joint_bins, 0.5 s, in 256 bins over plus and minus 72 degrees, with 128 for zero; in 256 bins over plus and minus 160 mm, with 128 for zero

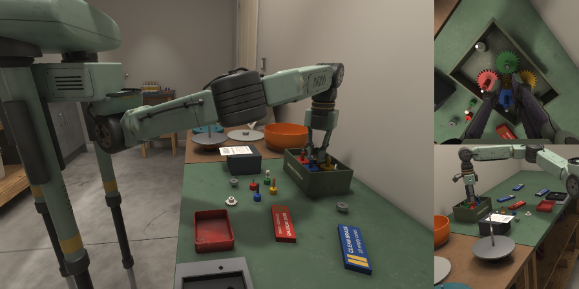R joints 39 107 -90 79 -74 93 -5, 811 13 99, 0 0 -100, 71 -70 0, 19. Torso joints 616. Base. Camera 431 -610 382, 9 93 -35, 99 -10 -2

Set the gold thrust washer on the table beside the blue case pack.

128 131 130 126 130 131 127 0 128 128 128 128
